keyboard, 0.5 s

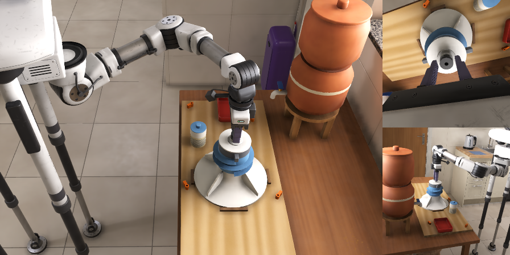R 140 838 795, 0 100 0, 1 0 100, 40. Camera 1078, 0 72 70, 100 -1 0

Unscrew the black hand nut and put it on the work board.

> k1 e39 x17
